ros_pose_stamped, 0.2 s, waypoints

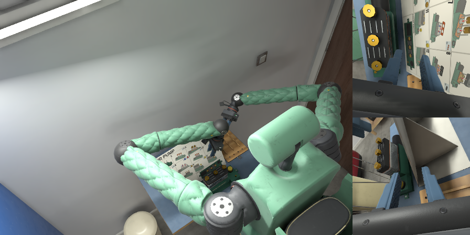R 635 -205 202, -30 81 -50, 87 2 -50, 35. L 525 -33 240, 7 26 -96, 97 -25 0, 30. Base. Camera -205 496 1636, 58 -28 -76, -53 -84 -10
right_pose: {position: {x: 0.6355, y: -0.2051, z: 0.2025}, orientation: {x: -0.684, y: -0.530, z: -0.148, w: 0.478}}
right_gripper: {position: 0.0354}
left_pose: {position: {x: 0.5250, y: -0.0333, z: 0.2405}, orientation: {x: -0.785, y: -0.605, z: -0.106, w: 0.084}}
left_gripper: {position: 0.0303}
base: {forward: 0.0000, left: 0.0000, turn_left: 0.000}

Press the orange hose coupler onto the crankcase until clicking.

right_pose: {position: {x: 0.6354, y: -0.2053, z: 0.2025}, orientation: {x: -0.684, y: -0.530, z: -0.148, w: 0.478}}
left_pose: {position: {x: 0.5556, y: 0.0069, z: 0.2652}, orientation: {x: -0.818, y: -0.559, z: -0.111, w: 0.078}}
left_gripper: {position: 0.0273}
base: {forward: 0.0000, left: 0.0001, turn_left: 0.000}
